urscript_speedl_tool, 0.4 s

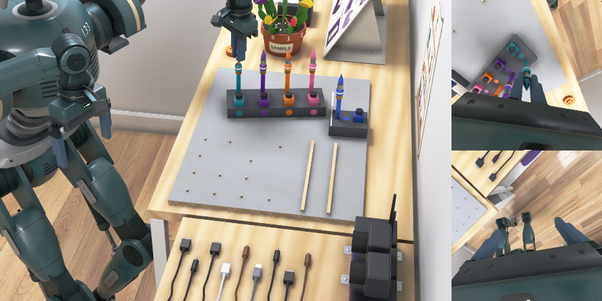R -288 878 1211, 0 100 0, -60 0 -80, 110. L 27 1000 1799, -1 100 1, -55 -1 83, 15. Base. Camera 1967, 0 59 81, 100 1 0

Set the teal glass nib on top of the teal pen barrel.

speedl(in_tool([0.000, 0.000, 0.000, 0.00, 0.00, 0.00]), a=5) # right
rq_move(0) # right
speedl(in_tool([0.001, 0.000, 0.026, 0.00, 0.00, 0.00]), a=5) # left
rq_move(229) # left
set_base([0.000, 0.000, 0.000])
